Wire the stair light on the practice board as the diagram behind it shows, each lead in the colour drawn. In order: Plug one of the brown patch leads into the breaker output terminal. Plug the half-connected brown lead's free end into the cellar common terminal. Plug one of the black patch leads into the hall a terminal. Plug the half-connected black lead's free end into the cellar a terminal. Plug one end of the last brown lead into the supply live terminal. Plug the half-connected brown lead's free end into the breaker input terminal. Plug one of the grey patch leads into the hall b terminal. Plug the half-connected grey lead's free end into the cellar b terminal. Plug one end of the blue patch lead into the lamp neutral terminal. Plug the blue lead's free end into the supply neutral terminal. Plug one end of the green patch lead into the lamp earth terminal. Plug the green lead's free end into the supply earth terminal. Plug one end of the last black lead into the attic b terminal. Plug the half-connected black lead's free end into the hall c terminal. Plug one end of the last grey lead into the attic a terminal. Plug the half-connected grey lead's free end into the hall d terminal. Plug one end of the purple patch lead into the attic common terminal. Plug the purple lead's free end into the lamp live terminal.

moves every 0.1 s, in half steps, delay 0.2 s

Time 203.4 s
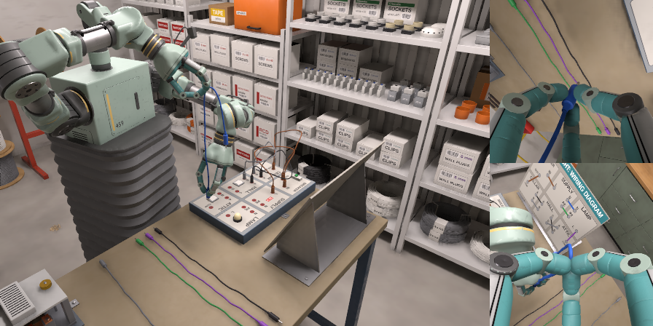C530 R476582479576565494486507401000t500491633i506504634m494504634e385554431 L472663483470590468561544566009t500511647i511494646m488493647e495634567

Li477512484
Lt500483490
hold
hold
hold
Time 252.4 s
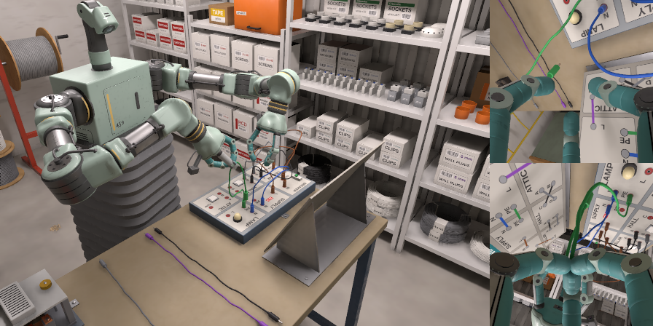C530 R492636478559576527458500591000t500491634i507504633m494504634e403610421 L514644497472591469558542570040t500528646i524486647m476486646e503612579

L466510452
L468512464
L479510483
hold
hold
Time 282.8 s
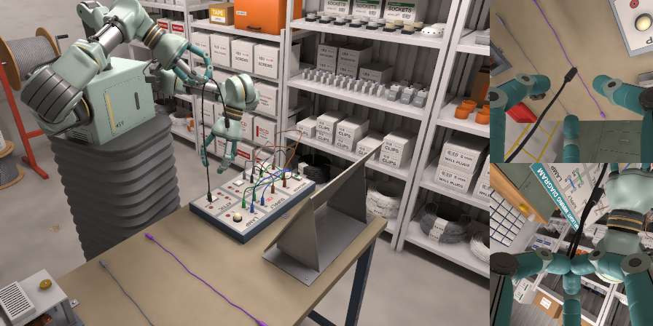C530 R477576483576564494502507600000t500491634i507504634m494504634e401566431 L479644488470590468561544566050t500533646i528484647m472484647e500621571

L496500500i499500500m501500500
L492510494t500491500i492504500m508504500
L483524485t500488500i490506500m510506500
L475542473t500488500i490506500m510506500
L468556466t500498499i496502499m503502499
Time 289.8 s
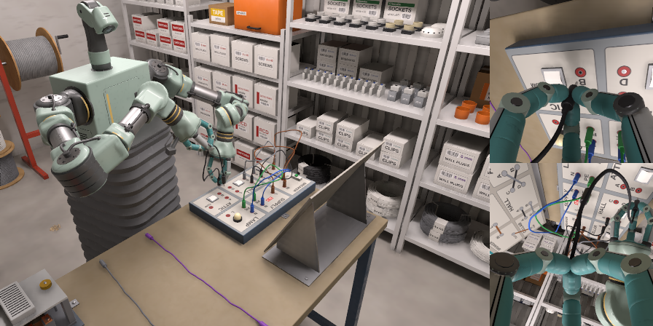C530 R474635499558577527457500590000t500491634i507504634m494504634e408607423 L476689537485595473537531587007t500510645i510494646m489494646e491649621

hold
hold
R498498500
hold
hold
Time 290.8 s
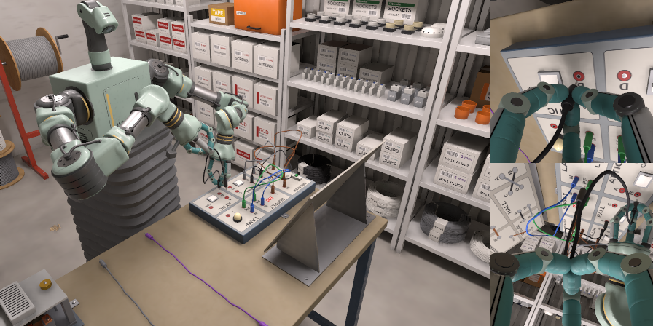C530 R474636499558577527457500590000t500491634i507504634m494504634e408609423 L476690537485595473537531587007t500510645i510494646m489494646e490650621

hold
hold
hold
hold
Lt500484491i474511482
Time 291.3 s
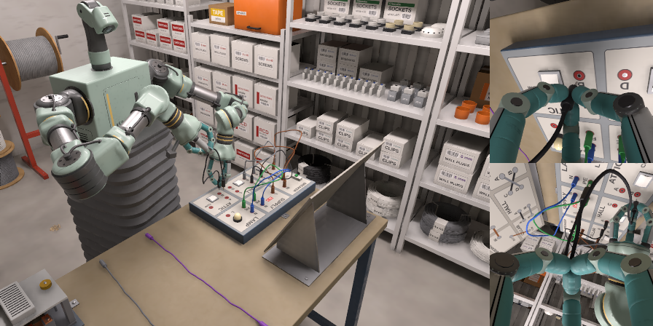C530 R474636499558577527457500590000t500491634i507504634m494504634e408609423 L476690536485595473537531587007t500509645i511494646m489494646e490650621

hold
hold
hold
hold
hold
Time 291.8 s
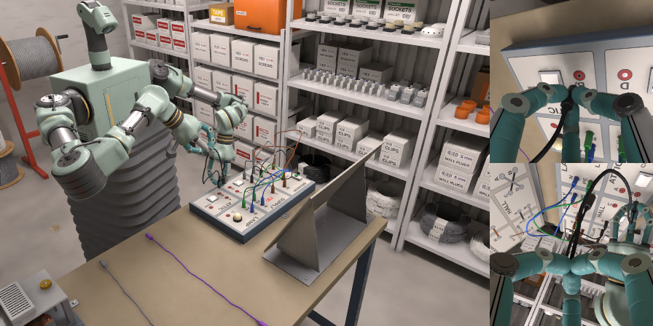C530 R474636499558577527457500590000t500491634i507504634m494504634e408609423 L476690536485595473537531587007t500509645i510494646m489493646e490650621

hold
hold
hold
hold
hold
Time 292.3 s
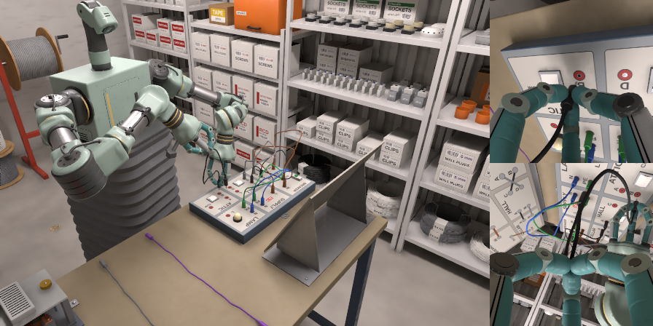C530 R474636499558577527457500590000t500491634i507504634m494504634e408609423 L476690536485595473537531587007t500509645i510494646m489493646e490650621

hold
L498498500
L498502500
L498506500
L498508500
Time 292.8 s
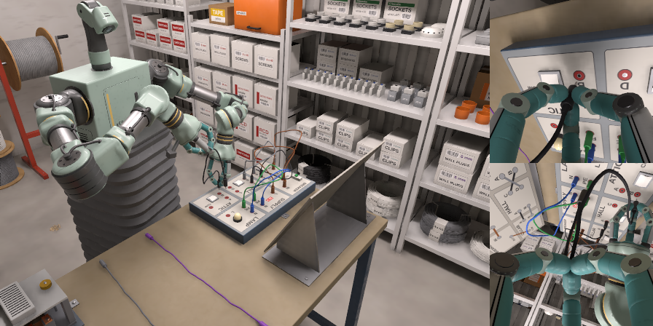C530 R474636499558577527457500590000t500491634i507504634m494504634e408609423 L476690536485595473537531587007t500509645i510494646m489493646e490650621

L498510500
L498510500
L496510498498498500500
L498510498
L498510500
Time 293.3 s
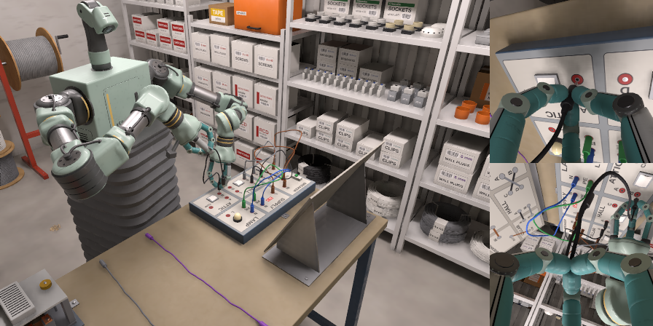C530 R474636499558577527457500590000t500491634i507504634m494504634e408609423 L476693536485595473537531587007t500509645i510494646m489493646e489651621

L498510500
L498510502
L498510500
L498512502
L496512502t500486491i474511482
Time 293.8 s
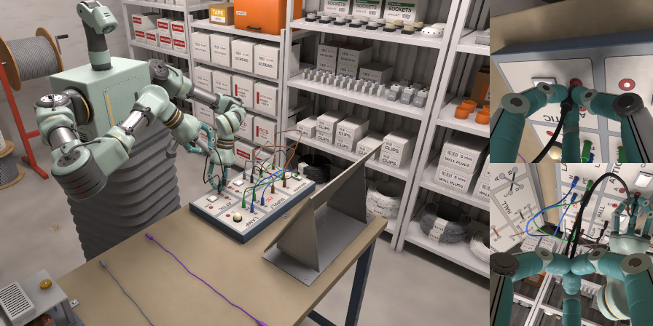C530 R474636499558577527457500590000t500491634i507504634m494504634e408609423 L476696536485595472537532587007t500509645i510493646m489493646e488653622

L496514502
L496516502
L496518504
L496518504
L496518504
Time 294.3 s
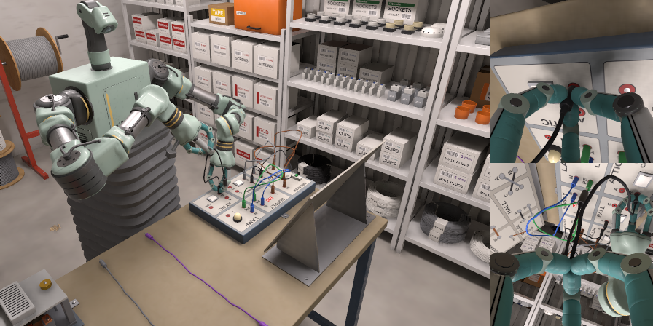C530 R474636499558577527457500590000t500491634i507504634m494504634e408609423 L476698536486595471537532587007t500508644i510493646m489493646e487654622

L494520504
L494522504t500485491i476515483m523515483
hold
hold
hold
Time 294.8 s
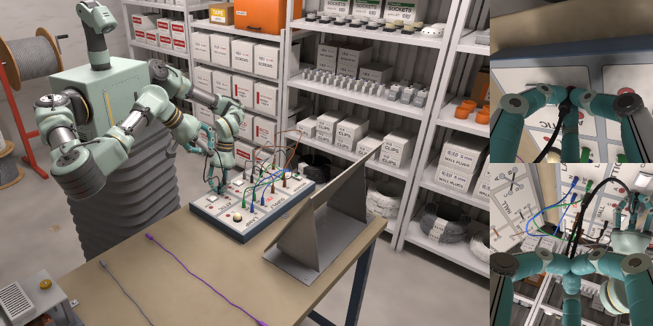C530 R474636499558577527457500590000t500491634i507504634m494504634e408609423 L476699537486595471537533587006t500507643i510492646m489492646e486655623

L494518502
hold
hold
hold
hold
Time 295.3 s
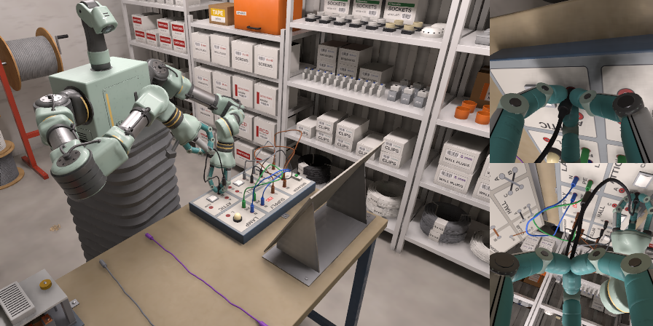C530 R474636499558577527457500590000t500491634i507504634m494504634e408609423 L476699537486595471537533587006t500507643i510492646m489492646e486655623

hold
hold
hold
hold
hold
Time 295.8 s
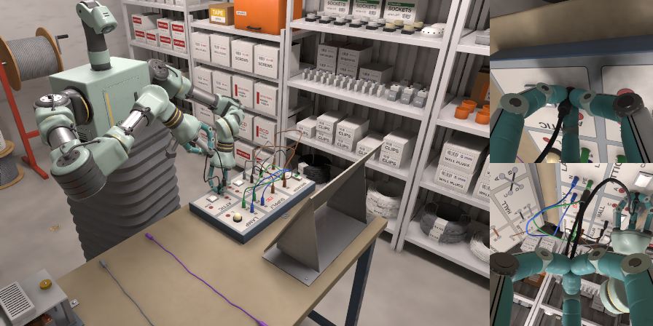C530 R474636499558577527457500590000t500491634i507504634m494504634e408609423 L476699537486595471537533587006t500506643i510493646m489492646e486655623

hold
hold
hold
hold
L494514502t500490495i482512488m519512488
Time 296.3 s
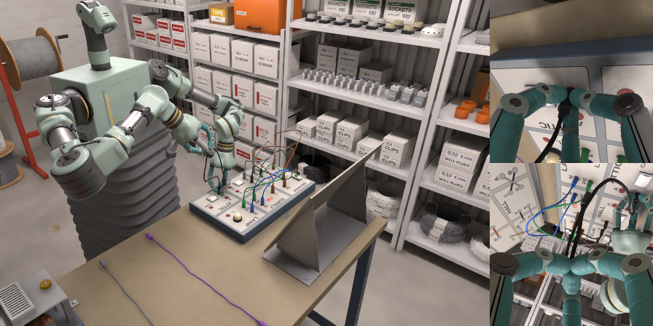C530 R474636499558577527457500590000t500491634i507504634m494504634e408609423 L476699537486595471537533587006t500506643i510493646m489492646e486655623

L494508502t500497499i493504497m507504497
L496498504t500501500i501500500m499500500
L496484504t500502500i501499500m499499500
L500464508t500504500i502499499m498499499
L505446514t500504500i503498499m498499499
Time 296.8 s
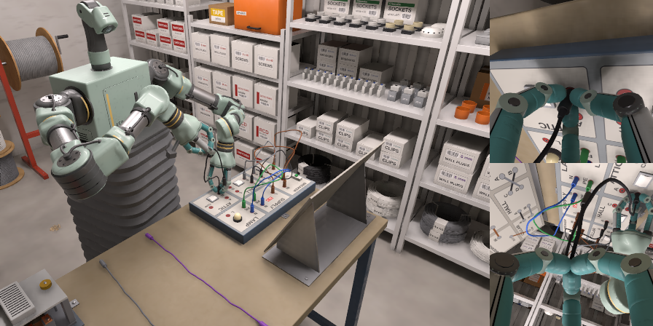C530 R474636499558577527457500590000t500491634i507504634m494504634e408609423 L476699537486595471537532587009t500507643i512492646m487491647e487655623

L513428523t500515502i512494500m490495500
L521418529t500515503
L533406528500502500500t500512503
L539400522500506502500t500506501
L540396498498512502500i501500500m499500500
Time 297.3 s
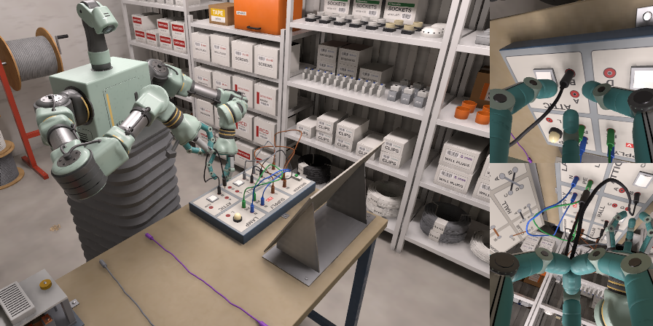C530 R474636499558577527457500590000t500491634i507504634m494504634e408609423 L479685541486595472537532588034t500523646i522486646m478487646e490648625

L539400470494520502500t500502500
L535404442492526504500
L534408426492530504500
L534410416490532504500
L532410414490532502500
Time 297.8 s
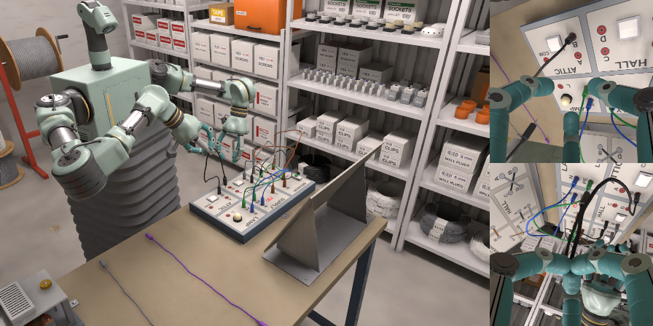C530 R474636499558577527457500590000t500491634i507504634m494504634e408609423 L488663537480593471547536581040t500528646i524486646m476486647e497634621

L530414416490530502500
L524420417492528502500
L504446420492524502500
L484474425494516502500
L473500443
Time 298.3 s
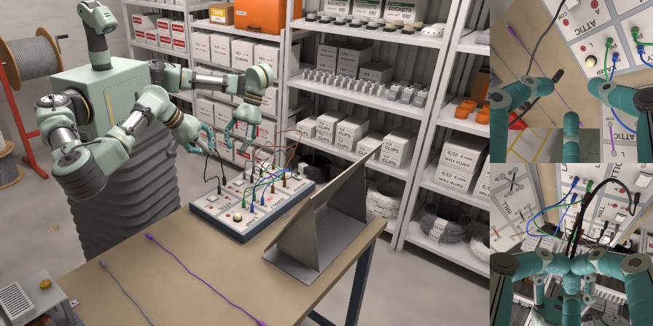C530 R474636499558577527457500590000t500491634i507504634m494504634e408609423 L495644517470591471563542565040t500528646i524486646m476486647e503620600

L472510461498502500500
L481510481
hold
hold
hold
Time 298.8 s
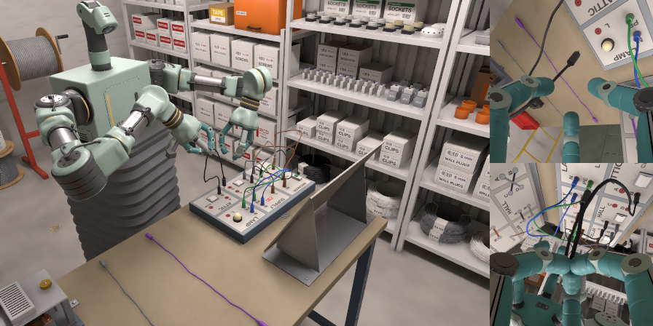C530 R474636498558577527457500590000t500491634i507504634m494504634e408609423 L491644507467590471567544560040t500528646i524486646m476486647e503619588

hold
hold
hold
L496498502
hold
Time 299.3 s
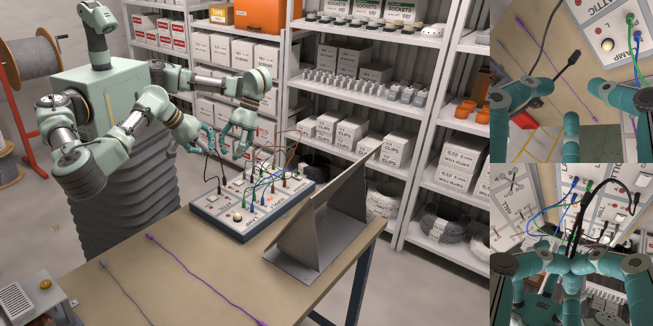C530 R474636499558577527457500590000t500491634i507504634m494504634e408609423 L491644507467590471566544560040t500528646i524486646m476486647e503619588

hold
L498498502
hold
hold
hold
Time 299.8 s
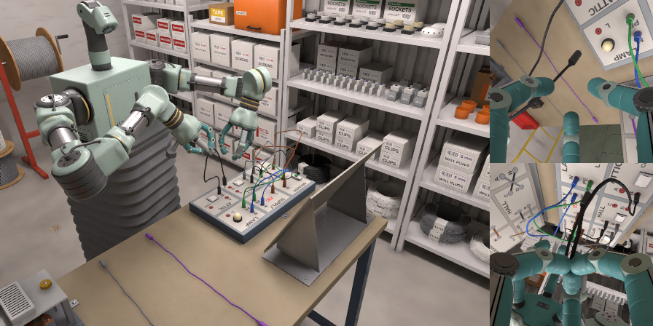C530 R474636499558577527457500590000t500491634i507504634m494504634e408609423 L491644507467590470566544560040t500528646i524486646m476486647e503619588

L492512498502500500500t500496500i497502500m504502500
L486530495
L478552491504500498500t500496500i497502500m504502500
L471564487504500498500t500497500i497502500m503502500
L469574485504500498500t500499500m503502499
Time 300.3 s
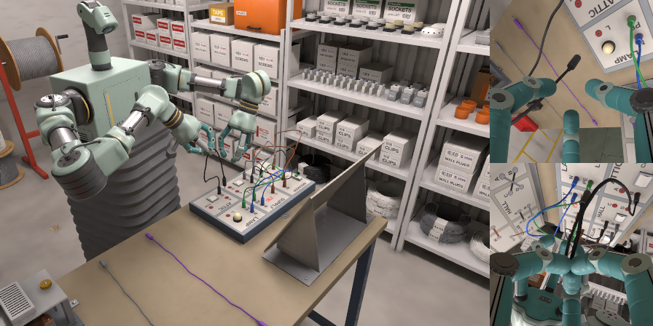C530 R474636499558577527457500590000t500491634i507504634m494504634e408609423 L490648506467590471566543561034t500524646i522487646m479488647e503621588

L469574485504500498500t500492497i490506496m511506495
L473562489504500498500t500498499i497502499m503502499
L480544491t500491497i490506495m510506495
L488524497t500503502i504498503m495497503
hold
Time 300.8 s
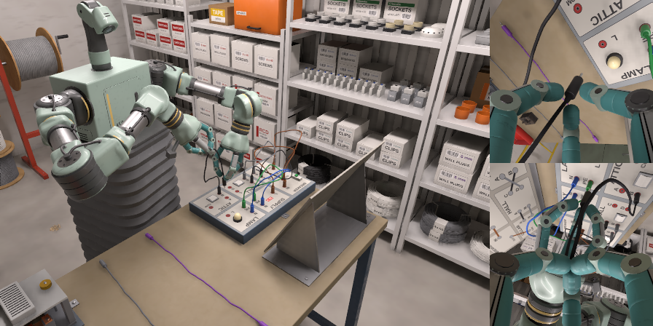C530 R474636498558577527457500590000t500491634i507504634m494504634e408609423 L484664503469592475567540562019t500518645i515491644m486492644e501630585

Lt500506502m493496503
L498498502
Lt500501500
hold
hold
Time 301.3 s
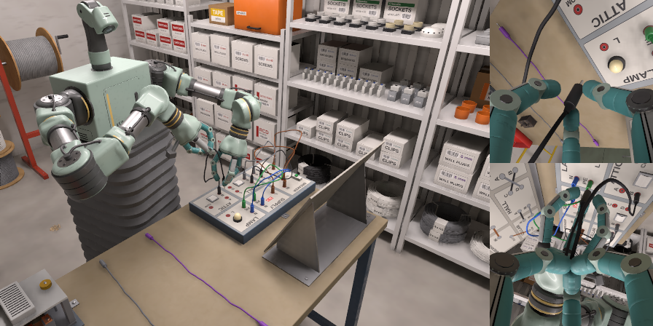C530 R474636499558577527457500590000t500491634i507504634m494504634e408609423 L483666503469592475567540562027t500522646i519489647m482489646e500632585

hold
hold
hold
hold
hold
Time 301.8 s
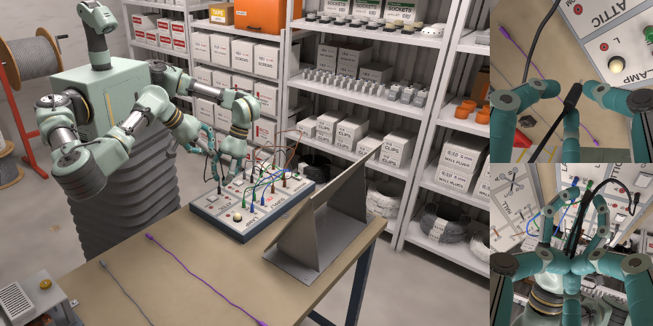C530 R474636498558577527457500590000t500491634i507504634m494504634e408609423 L483666503469592475567540562027t500522646i519489647m481489646e500632585

hold
hold
hold
Li498501499
Lt500496500i495503499m504502500
Li495503500
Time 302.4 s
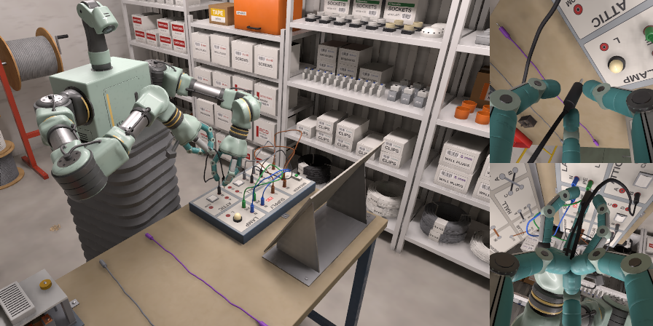C530 R474636498558577527457500590000t500491634i507504634m494504634e408609423 L483666503469592475567540562027t500522646i519489647m481489646e500632585

Lt500496500i496502500m504502500
Lt500496500i496502500m504503500
Lt500496500i495503500m504503500
Lt500496500m504503500
Lt500495500i495503500m504502500
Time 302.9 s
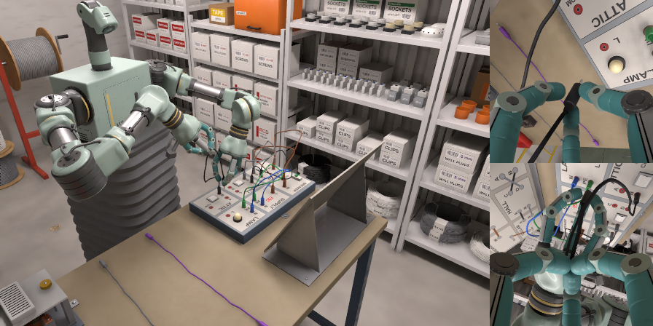C530 R474636498558577527457500590000t500491634i507504634m494504634e408609423 L483666503469592475567540562017t500517646i513492647m486492647e500632585

Lt500496498i494503497m505503497
Lt500490494i485509490m515508491
Lt500483489i477513482m523513483
Lt500482489i476513481m525513482
Lm524513483
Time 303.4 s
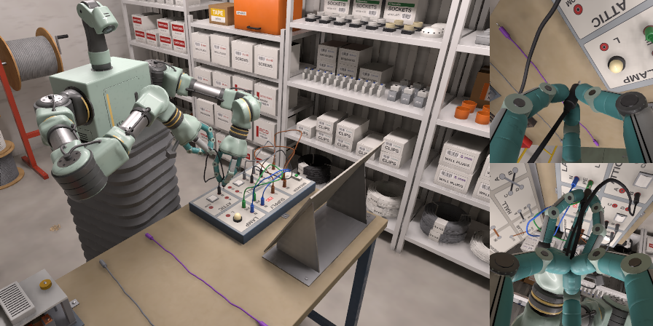C530 R474636498558577527457500590000t500491634i507504634m494504634e408609423 L483666503469592475567540562009t500513646i510495647m488494646e500632585

Li477512483
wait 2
Ri491495493m509494492
Rt500500497i499499496m501499496
Rt500488499i511506498m488506498
Rt500480499i519511499m480511499
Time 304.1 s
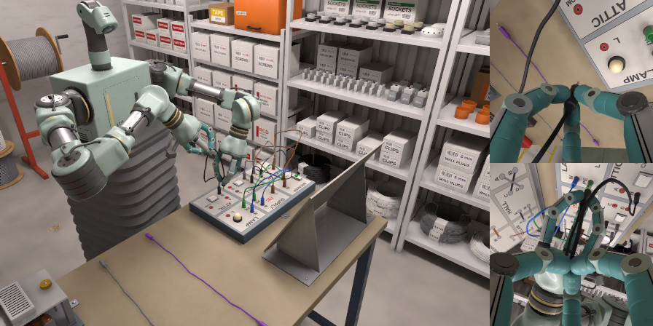C530 R474636498558577527457500590000t500491634i507504634m494504634e408609423 L483666503469592475567540562007t500512645i509495646m489494646e500632585

Rt500482501
hold
Rm495503500
hold
R496496502
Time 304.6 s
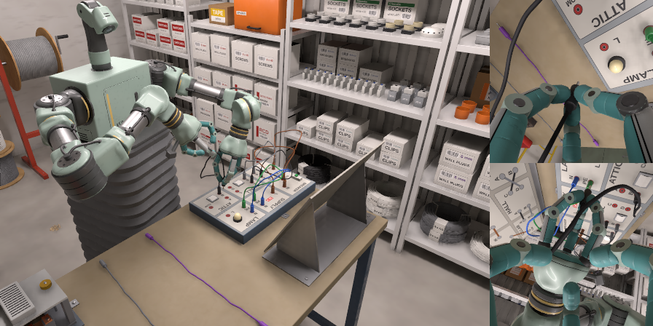C530 R474636498558577527457500590042t500471633i525514632m475514633e408609423 L483666503469592475567540562007t500512645i509495646m489494646e500632585

R492490498 L498498506500498500500
R484480493 L501496514502492500500
R465466482502504502500 L506496536504476498500
R446462467502508506500 L511496560504458498500e499522560
R431486445507516514500e428486465 L516498587506438498500e494530590
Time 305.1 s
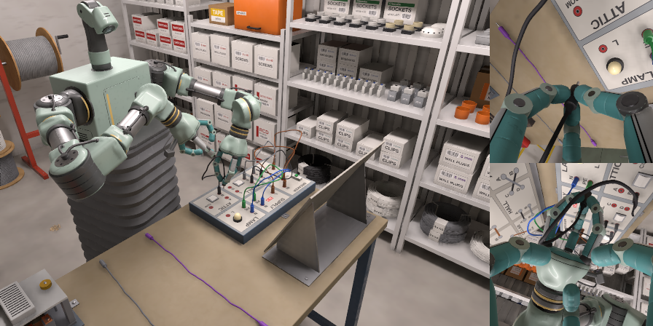C530 R472634497558577527457500591044t500470633i526515632m474515633e407608423 L483666504470592474565540565007t500512645i509495646m489494646e500632586

R424520428509524524500 L519498605508424498500
R424550414511532529500 L522500613508416498500
R423570406512538533500 L521508609508416498500
R423580402510540536500 L519530595508416498500
R421582402510542536500 L516550577510420498500
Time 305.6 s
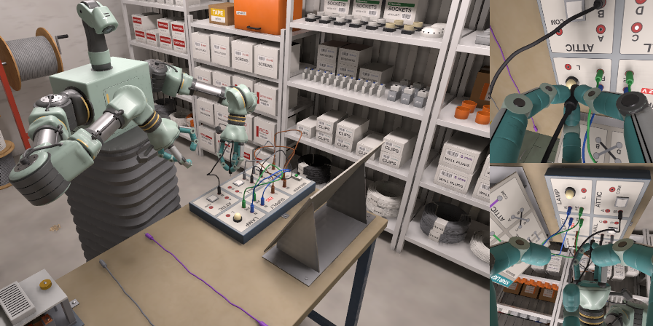C530 R457637483550583523474489596044t500470633i526515632m474515633e391607415 L488666524488594467524535591007t500512645i509495646m489494646e499637606

R423580402508542534500 L511572556508434500500
R421580402506544532500 L506580538506450500500
R423580402504544532500 L501582520504470500500
R423580402502546532500 L498572508
R425582404499546530500 L498554502i477511483m525512482
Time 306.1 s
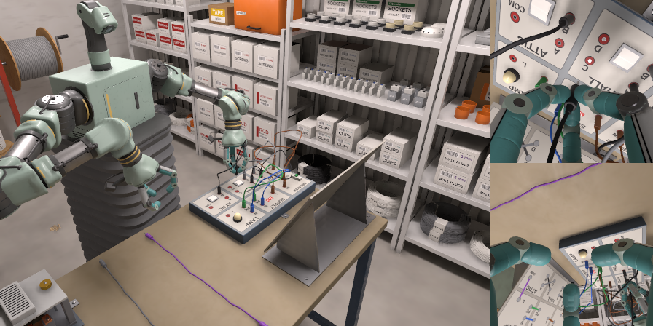C530 R439656460533593515511480597044t500470633i526515632m474515633e366614410 L492680539505595471475530592007t500512645i509495646m489494646e492645622

R429588409499546530500 L500534502
R438600421497546528500 L500516502
R447612435495546528500e484522505
R455620446491546526500e504530504
R464616456491544522500e514534503
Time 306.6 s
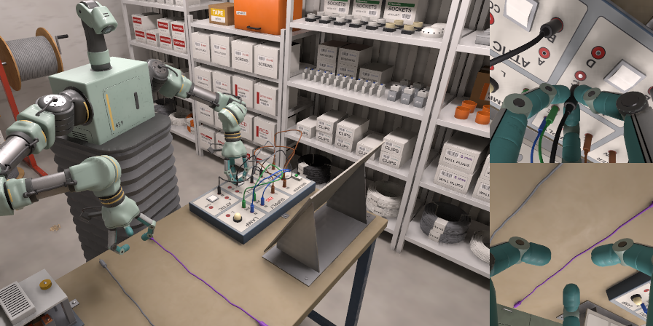C530 R423677439515599507549486586044t500470633i526515632m474515633e348617411 L492690539506596472472529591007t500512645i509495646m489494646e488652624

R472594467493534518500
R481566479495524512500
R490532491
hold
hold
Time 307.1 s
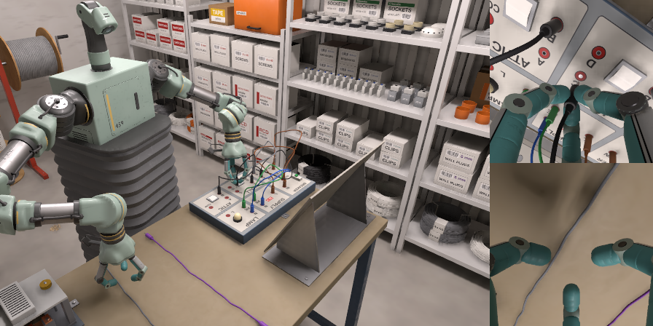C530 R416700429500600501572499569044t500470633i526515632m474515633e349623412 L492690539506596472472529592007t500512645i509495646m489494646e488652624

hold
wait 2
R500498502
R502498502 L500498502
hold
R500496502
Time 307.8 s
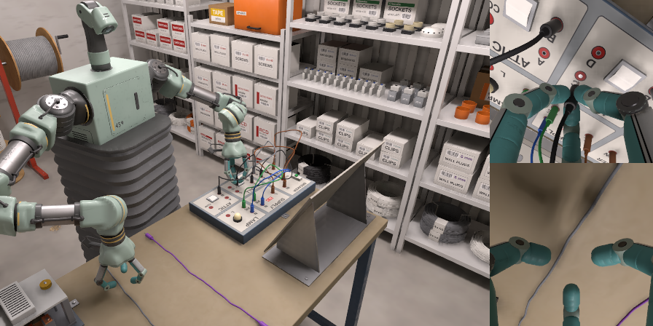C530 R416700429500600500573500569044t500470633i526515632m474515633e349624412 L492690539506596472472529592007t500512645i509495646m489494646e488652624

hold
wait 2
L498500502
L498504502500500498500
L498508500
L498510500t499484491i476511483m525513482
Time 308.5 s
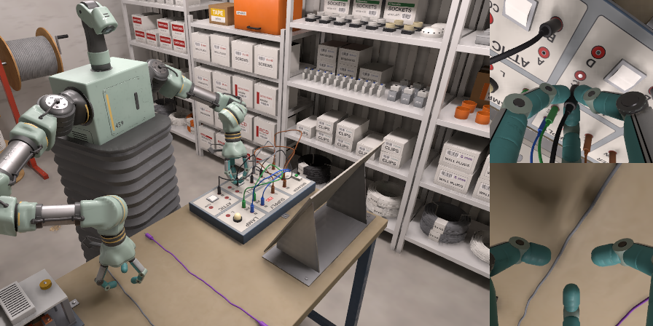C530 R416700429500600500573500569044t500470633i526515632m474515633e349624412 L492690539506596472472529592007t500512645i509495646m489494646e488652624

L500512500
L500512502500500498500
L500512502
L498510502
L498510502
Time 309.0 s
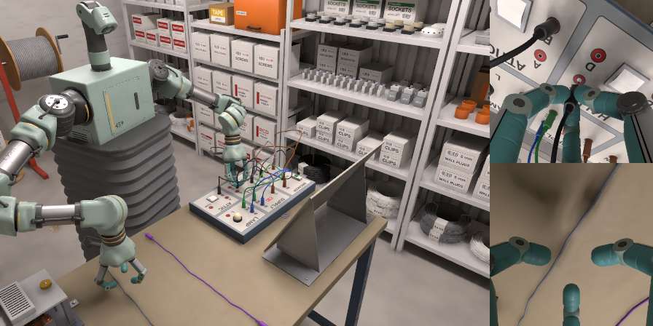C530 R416700429500600500573500569044t500470633i526515632m474515633e349624412 L492693539507596472472529592007t500512645i509495646m489494646e487654624

L498512502t500483490i477513482m524513483
L498512502
L498514504
L498514504
L496516506
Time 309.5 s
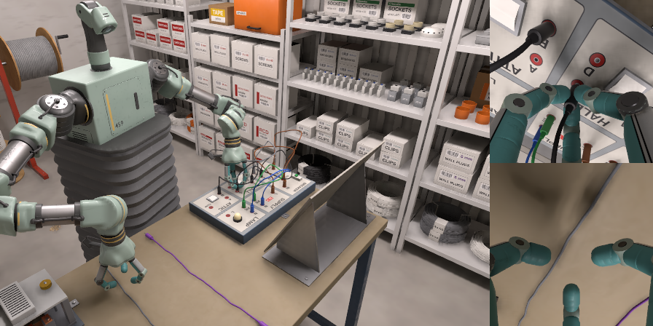C530 R416700429500600500573500569044t500470633i526515632m474515633e349624412 L492696539508596472472529592007t500512645i509495646m489494646e486655624

L496520506
L496522506
L496524506
L496522506
L494522506
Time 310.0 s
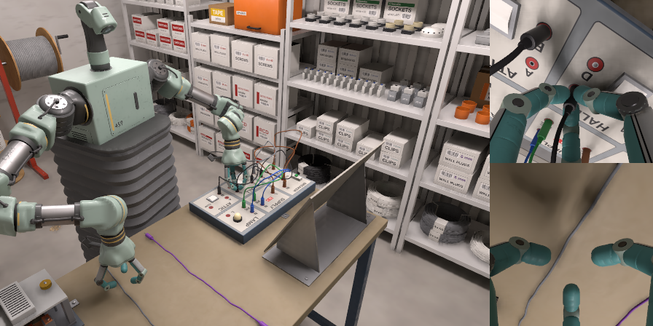C530 R416700429500600500573500569044t500470633i526515632m474515633e350624412 L492698539508595471473530591007t500511644i509495645m489493646e485656625

hold
L496520506
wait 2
R500518502t500507499i496498500m504497500 L496514506t500493497i488508493m513508493
R502540500 L496508506t500501500i499500500m500501500
R502558500500498500500i496498500m504497500 L496496506t500502500i501500500m499500500
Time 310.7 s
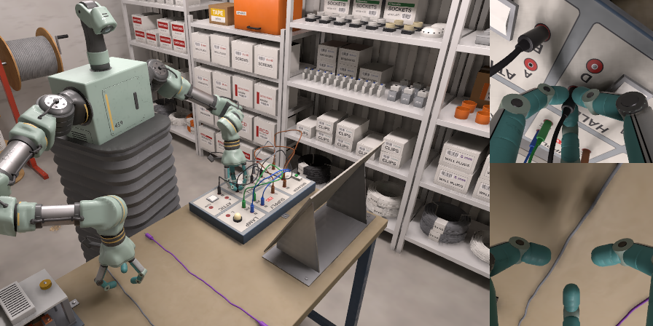C530 R416700429500600500573500569044t500470633i526515632m474515633e350624412 L492698539509595471473531591007t500510643i509493645m489492646e484657625

R502558498t500503500i496497500m505498500 L496480506t500504501i502500500m498500500
R498544500i496497500m505498500 L496456510t500504500i502499499m498499499
R496528502t500502500i496498500m505498500 L495436516t500506501i506497499m496498499
R498512504t500503500i496498500m505497500 L493416520t500506502i507496500m495498500
Rt500503500i496498500m504497500 L493398522t500506502i506497501
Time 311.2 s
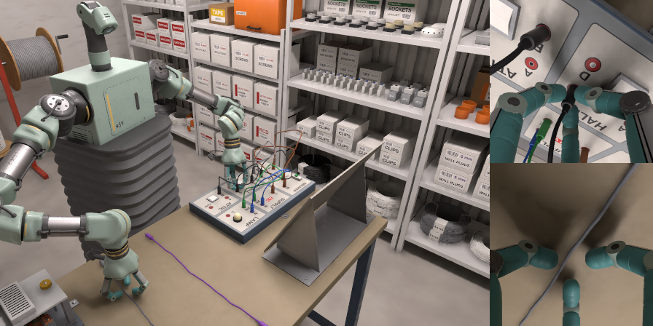C530 R416712428500600500572500569029t500478632i520511633m480511633e351629413 L492696540508596472472529592014t500513644i512492646m486490647e485655626

R500500502t500503500i496498500m504497500 L493382522i503499501
Rt500504500i496498500m504498500 L493374522t500503501m499500500
Rt500504500i496498500m504498500 L493368520
Rt500504500i496498500m504498500 L495366516
Rt500504500i496498500m504498500 L494368510
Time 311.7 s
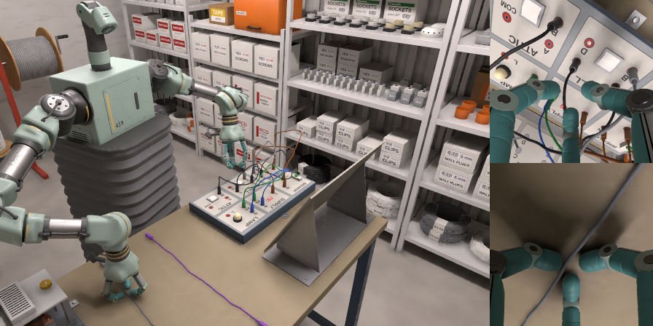C530 R416713429500600500572500569017t500482632i514508632m487507632e352630413 L490673545508596472472530591027t500521646i518489646m481489646e492642626

Rt500504500i496498500m504498500 L496376504
Rt500504501i496498501m504498501 L498400502
Rt500504501i496498501m504498501 L498430502
Rt500504500i496498500m504498500 L500462502
Rt500505500i496497500m504497500
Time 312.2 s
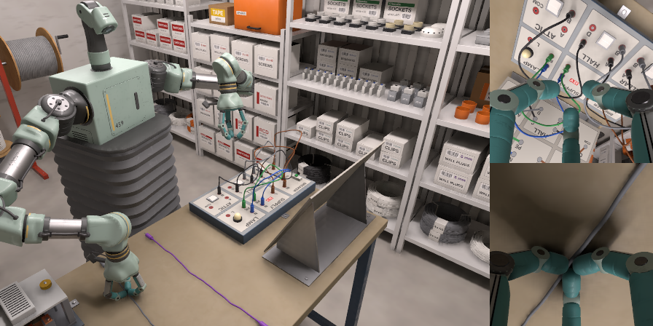C530 R416713429500600500572500569004t500489632i508505632m493504632e352630413 L490645547508596472472529592028t500521646i519489646m481489646e499624622

Rt500506499i495497499m505497499
Rt500502498i497498498m503498498 L498498500
Rt500505496i494496495m506496495 L498498500
Rt500507495i491494493m509494493
Rt500508495i490494493m510494493
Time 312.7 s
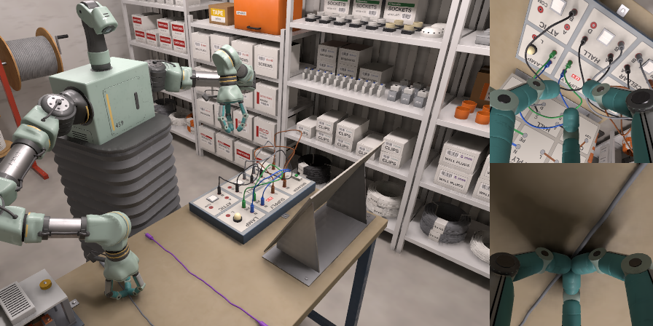C530 R416713429500600500572500569000t500491634i507504634m494504634e352630413 L490641547508596472472529592028t500521646i519489646m481489646e500621621

hold
hold
hold
hold
R496494502 Lt500505500i504498500m496498500
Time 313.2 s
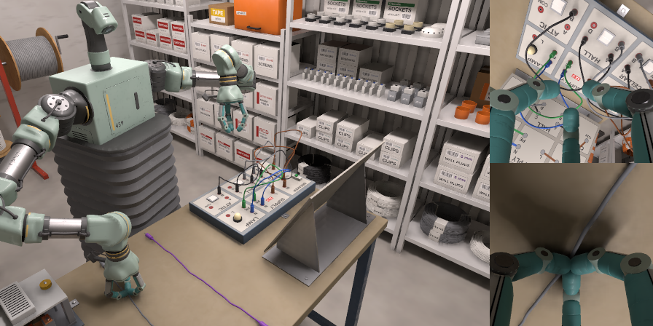C530 R416713429500600500572500569000t500491634i507503634m494504634e352630413 L490641547508596472472529592028t500521646i519489646m481489646e500621621

R498484500498498500500 Lt500512500i510495500m490495500
R502456498494488502500
R510424492490476504500
R519390483480456507500
R529368471472440509500
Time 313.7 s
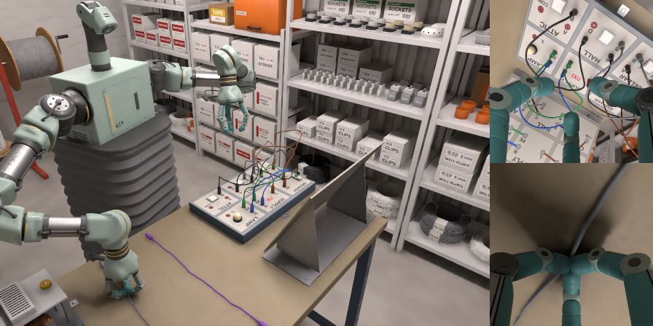C530 R416710428500600499570501571000t500491634i506503634m494504634e351629413 L490641547508596472472529592045t500531646i526485646m474485646e500621621

R540356460469428512500e549430488
R548354450467424514500e552424489
R555358439465422514500e552420493 L498498496498502500500
R559364433465422514500 L495500486498508500500
R566372425465420514500 L492500468496516500500
